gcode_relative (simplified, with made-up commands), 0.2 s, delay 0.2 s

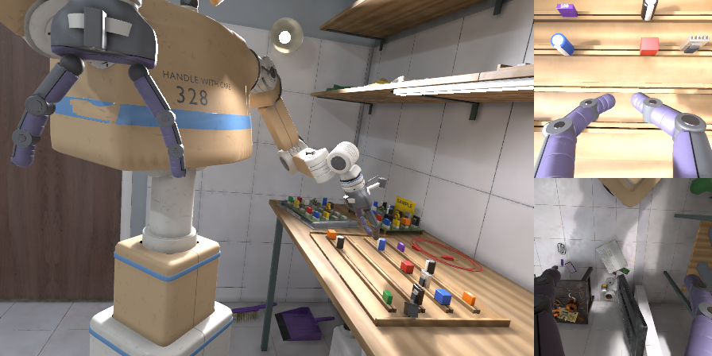R 241 -342 1139, 0 0 -100, 77 64 0, 126, tips 0 -74 146, 0 74 147. L 396 367 911, 39 34 -86, 66 -75 0, 16, tips 0 17 146, 0 -16 147. Base. Camera 546 -554 1204, -47 86 -19, 86 49 11

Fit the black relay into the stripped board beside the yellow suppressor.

T1 G91 G1 X-0.4 Y0.2 Z0.2
T2 G91 G1 X8.0 Y-11.0 Z-0.2 A0.0 B0.0 C0.0 S33.6
T2 M100 (thumb) 0.0 13.8 -0.1
T2 M100 (index) 0.0 -14.0 -0.7
